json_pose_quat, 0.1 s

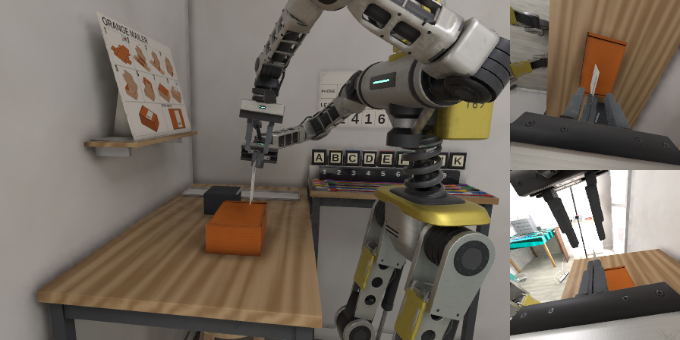R 398 -126 210, 24 96 -16, 97 -23 8, 0. L 399 -91 255, 14 -4 -99, 96 -23 14, 38. Base. Camera 505 743 349, -12 -98 -18, -99 12 1
{"right": {"position": [0.398, -0.126, 0.210], "rotation": [0.376, -0.580, -0.493, -0.529], "gripper": 0.000}, "left": {"position": [0.399, -0.091, 0.255], "rotation": [0.056, 0.784, 0.617, 0.042], "gripper": 0.038}, "base": [0.000, 0.000, 0.000]}

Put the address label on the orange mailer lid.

{"right": {"position": [0.397, -0.125, 0.211], "rotation": [0.364, -0.564, -0.506, -0.542]}, "left": {"position": [0.403, -0.091, 0.237], "rotation": [0.057, 0.784, 0.617, 0.040]}}
